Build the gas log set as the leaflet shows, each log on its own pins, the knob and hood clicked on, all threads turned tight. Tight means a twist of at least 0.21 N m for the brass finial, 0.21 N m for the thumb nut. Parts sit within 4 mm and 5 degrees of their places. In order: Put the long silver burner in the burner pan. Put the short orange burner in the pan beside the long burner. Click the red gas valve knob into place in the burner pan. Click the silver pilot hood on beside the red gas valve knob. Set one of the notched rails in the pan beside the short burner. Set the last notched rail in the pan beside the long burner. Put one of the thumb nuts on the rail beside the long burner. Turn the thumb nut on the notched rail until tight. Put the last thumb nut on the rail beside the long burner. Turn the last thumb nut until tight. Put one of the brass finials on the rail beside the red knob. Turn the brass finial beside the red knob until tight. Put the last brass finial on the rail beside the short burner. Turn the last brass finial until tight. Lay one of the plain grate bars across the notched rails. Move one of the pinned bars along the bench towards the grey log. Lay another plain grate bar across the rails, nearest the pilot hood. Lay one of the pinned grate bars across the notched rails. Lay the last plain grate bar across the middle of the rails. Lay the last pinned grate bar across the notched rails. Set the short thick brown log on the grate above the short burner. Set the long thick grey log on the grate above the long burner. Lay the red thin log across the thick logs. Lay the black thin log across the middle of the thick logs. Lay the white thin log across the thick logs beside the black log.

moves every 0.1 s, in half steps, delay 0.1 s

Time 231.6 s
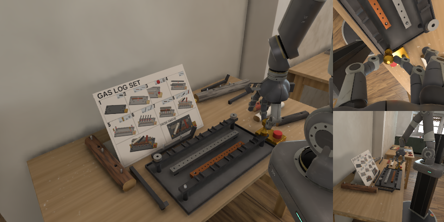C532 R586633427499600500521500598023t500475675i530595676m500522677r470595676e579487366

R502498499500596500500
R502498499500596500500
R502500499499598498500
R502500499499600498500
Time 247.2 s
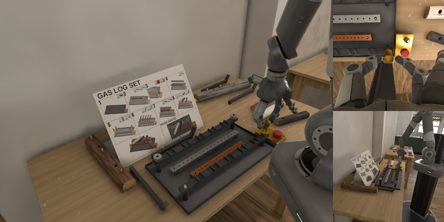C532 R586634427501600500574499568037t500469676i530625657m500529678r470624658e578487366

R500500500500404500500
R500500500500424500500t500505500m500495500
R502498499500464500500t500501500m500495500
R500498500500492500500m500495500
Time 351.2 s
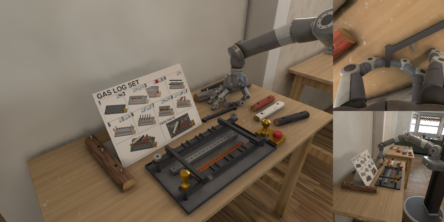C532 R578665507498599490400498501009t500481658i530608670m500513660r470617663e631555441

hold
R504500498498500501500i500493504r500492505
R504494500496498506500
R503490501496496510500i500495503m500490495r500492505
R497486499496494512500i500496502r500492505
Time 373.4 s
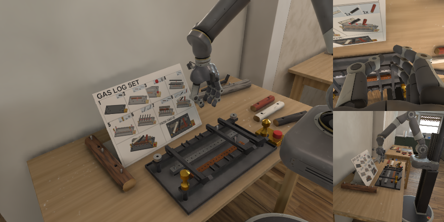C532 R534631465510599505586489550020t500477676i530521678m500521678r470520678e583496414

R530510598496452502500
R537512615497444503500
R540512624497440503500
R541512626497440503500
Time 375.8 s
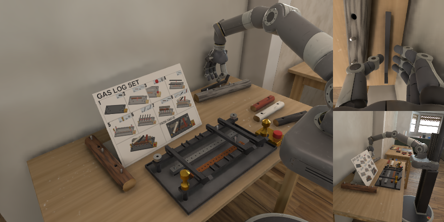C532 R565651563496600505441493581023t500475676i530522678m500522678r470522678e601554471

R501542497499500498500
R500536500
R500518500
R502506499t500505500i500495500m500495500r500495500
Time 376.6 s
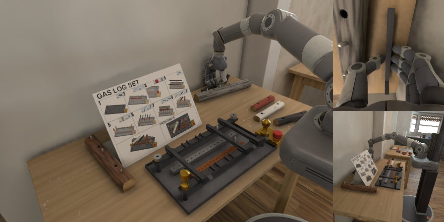C532 R565659563497600505441494581014t500480676i530517678m500517678r470517678e601559472

Rt500502500i500494500m500499500r500495500
Rt500513495i500493497m500493497r500493497
Rt500527485i500486493m500485493r500486493
Rt500540475i500479489m500478489r500479489
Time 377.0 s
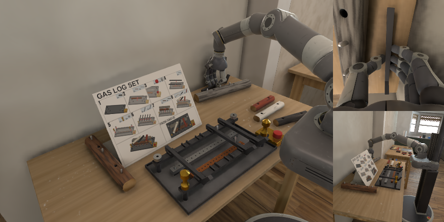C532 R565659563497600505441494581009t500482676i530514678m500514678r470514678e601559472

R499492498t500538476m500479490
R498478496t500537477i500479490
R497458488500504500500r500479490
R495438476500508500500
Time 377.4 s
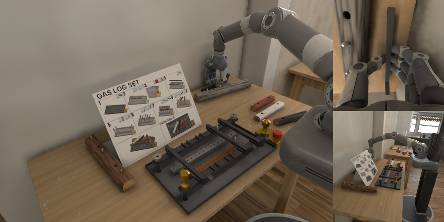C532 R565656562497600505442494581007t500484675i530514678m500514678r470514678e601555471

R492422460500512500500e517416473
R487416436500518500500
R484422414498526501500
R478434394497532499500
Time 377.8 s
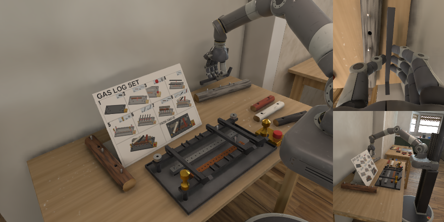C532 R562641551497600506452493587007t500484675i530514678m500514678r470514678e604539466

R477444386497534499500
R476448384497534499500
R478448384497534499500
R476448384497534499500
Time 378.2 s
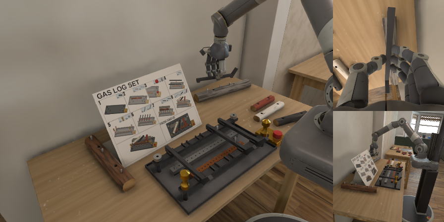C532 R558629526498600506476494597007t500484675i530514678m500514678r470514678e604515450

R476448384497534499500
R476448384496534500500
R475450383496534500500e500448418
R474460381497536499500
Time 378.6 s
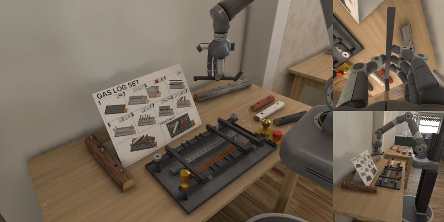C532 R552617497500600505506495600007t500485674i530514678m500515678r470511676e603496425

R474476379497536499500
R473494377497536499500t500533480i500478489m500477489
R473512377499536498500
R474524379499536498500
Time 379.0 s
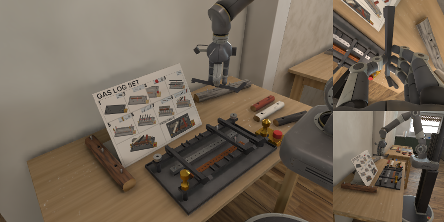C532 R546615470502600505533495594005t500486673i530514678m500515678r470511677e602489408

R474530381497536499500
R476534380497536499500
R476534380500536500500
R474534381500536500500
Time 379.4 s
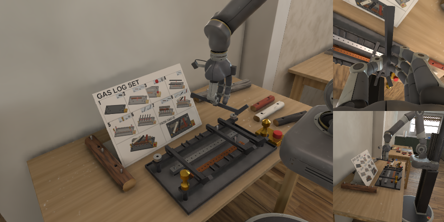C532 R541623442503600505558494581005t500486673i530514678m500515678r470511677e599487399

R476534384499536498500
R479538392499534498500t500532482i500477489r500481491
R481544406500528500500
R486548430500520500500
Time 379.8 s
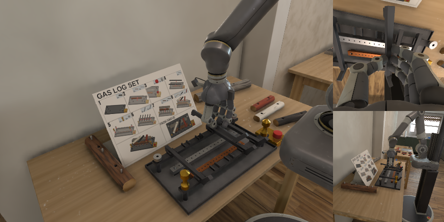C532 R537631421505600504575493566005t500486673i530514678m500515678r470511677e596487397

R492544456498514501500
R496532476498510501500
R497518488t500528482i500482491m500482492
R498506496t500526483r500483491
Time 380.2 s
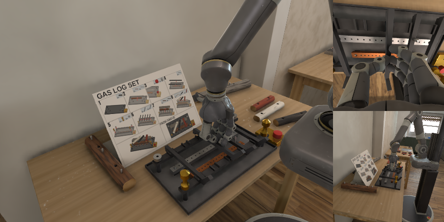C532 R535640412505600504581494558000t500493671i530510677m500510676r470509677e587490399

R500500500e502502510
hold
hold
hold
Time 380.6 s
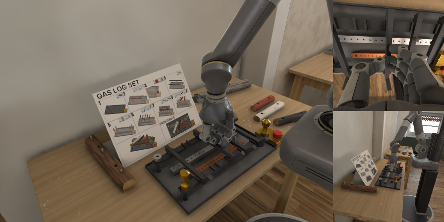C532 R535641411505600504581494559000t500493671i530510677m500510676r470509677e587490400

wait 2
R501502502496500500500
R503506501492502497500
R503508503490502498500
R501510502492500497500
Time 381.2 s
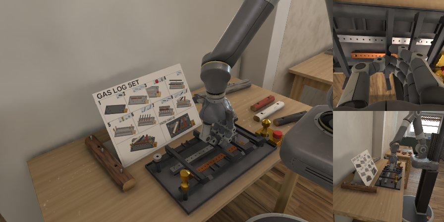C532 R535642412506600500581495558000t500493671i530510676m500510676r470510677e586491403

R501512502
R500498500500500500500t500525484r500495498
R502498499
Rr500501501
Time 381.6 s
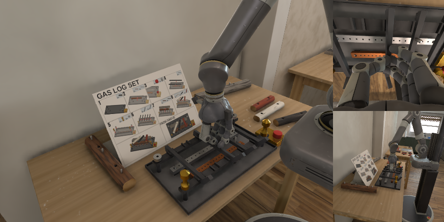C532 R535642412506600499581496558000t500495670i530511677m500511677r470494669e586492403

hold
hold
hold
hold
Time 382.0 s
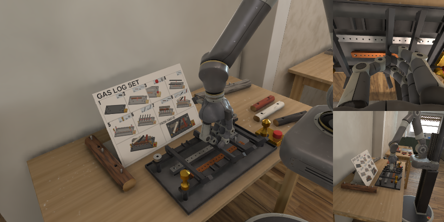C532 R535642412507600498581496558000t500495670i530511677m500511677r470494670e586492404

R500498500497498499500
R500496500
R501496502497500497500
R501500502493500494500
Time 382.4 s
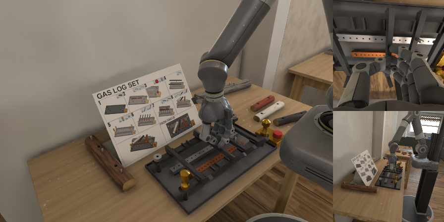C532 R535642412507600496581496558000t500495670i530511677m500511677r470494670e586492405

R501506502491500493500
R501508502488500492500
R500512500491498493500
R500498500501500502500
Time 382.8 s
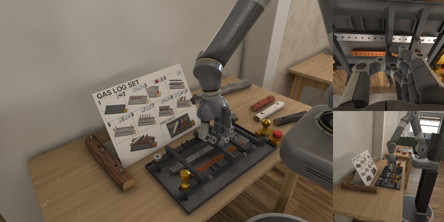C532 R535642412513599489581496558000t500495670i530511677m500511677r470494670e584494409

hold
hold
hold
hold
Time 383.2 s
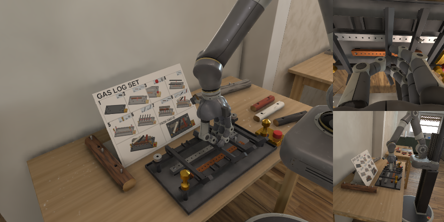C532 R535642412511599490582496558000t500496670i530511677m500512677r470494670e585493408

hold
R500498500501498497500
R498500501503498492500
R496502500505498485500
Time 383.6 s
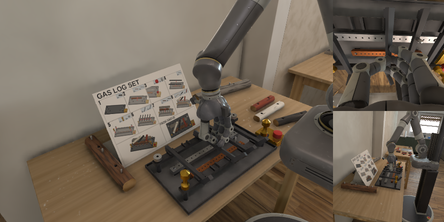C532 R535642412513599491581495558000t500496670i530511677m500512677r470494670e583494408

R496506500506498489500
R499510503
R500498500498500501500
R500498500497500499500
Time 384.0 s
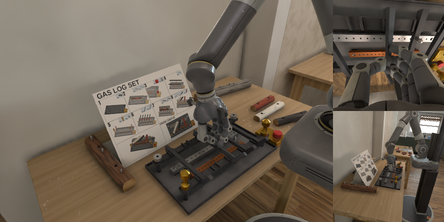C532 R534642412519598494581488558000t500496670i530511677m500512677r470494670e580495408

hold
R502498499
hold
hold
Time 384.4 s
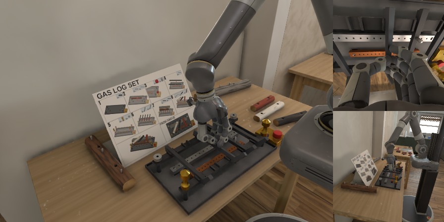C532 R535642412519598493581488558000t500496670i530511677m500512677r470494670e580495408

hold
R503500503499498503500
R506504508499498507500
R504506509
